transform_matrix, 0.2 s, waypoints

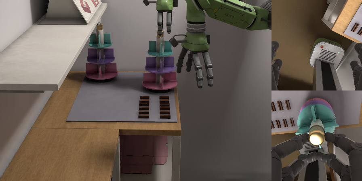R 472 -160 266, -1 0 -100, -18 -98 0, 22, tips 18 -19 146, 18 20 146, -18 5 141, -18 -5 141. L 431 301 232, 0 0 -100, 30 -95 0, 126, tips 18 74 147, 18 -74 147, -18 -74 147, -18 74 147. Base. Camera 694 1625 721, -5 -93 -37, -100 6 -1
right matrix: 0.984 -0.178 -0.009 0.472 -0.178 -0.984 0.001 -0.160 -0.009 0.001 -1.000 0.266; gripper: 0.022; thumb: 0.018 -0.019 0.146; index: 0.018 0.020 0.146; middle: -0.018 0.005 0.141; ring: -0.018 -0.005 0.141
left matrix: 0.954 0.301 -0.002 0.431 0.301 -0.954 -0.003 0.301 -0.002 0.002 -1.000 0.232; gripper: 0.126; thumb: 0.018 0.074 0.147; index: 0.018 -0.074 0.147; middle: -0.018 -0.074 0.147; ring: -0.018 0.074 0.147
base: 0.000 0.000 0.000

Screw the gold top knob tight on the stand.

right matrix: 0.817 -0.577 -0.009 0.476 -0.577 -0.817 0.004 -0.152 -0.010 0.002 -1.000 0.266; gripper: 0.008; thumb: 0.018 0.004 0.136; index: 0.018 -0.013 0.130; middle: -0.018 -0.012 0.132; ring: -0.018 0.012 0.132
left matrix: 0.954 0.301 -0.001 0.431 0.301 -0.954 -0.003 0.301 -0.002 0.002 -1.000 0.232
